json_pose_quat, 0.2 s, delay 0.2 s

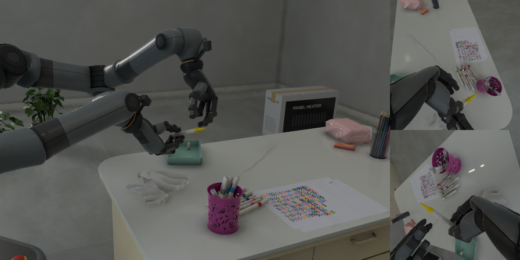R 559 328 179, 36 93 -7, 33 -20 -93, 5, tips 17 35 124, 24 56 125, 6 57 125, -13 51 121. L 611 351 229, 2 -70 -71, -49 -63 60, 27, tips 17 -25 124, 25 -68 124, 6 -69 125, -13 -41 66. Camera 955 -645 557, -32 89 -33, 94 34 3
{"right": {"position": [0.559, 0.328, 0.179], "rotation": [0.634, -0.732, -0.006, -0.249], "gripper": 0.005, "thumb": [0.017, 0.035, 0.124], "index": [0.024, 0.056, 0.125], "middle": [0.006, 0.057, 0.125], "ring": [-0.013, 0.051, 0.121]}, "left": {"position": [0.611, 0.351, 0.229], "rotation": [0.364, 0.897, -0.229, 0.105], "gripper": 0.027, "thumb": [0.017, -0.025, 0.124], "index": [0.025, -0.068, 0.124], "middle": [0.006, -0.069, 0.125], "ring": [-0.013, -0.041, 0.066]}}

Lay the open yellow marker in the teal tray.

{"right": {"position": [0.558, 0.328, 0.179], "gripper": 0.000, "thumb": [0.019, 0.045, 0.120], "index": [0.023, 0.050, 0.123], "middle": [0.006, 0.054, 0.123], "ring": [-0.012, 0.051, 0.121]}, "left": {"position": [0.607, 0.338, 0.220], "rotation": [0.367, 0.896, -0.226, 0.111], "gripper": 0.021, "thumb": [0.017, -0.030, 0.123], "index": [0.025, -0.067, 0.124], "middle": [0.006, -0.066, 0.124]}}
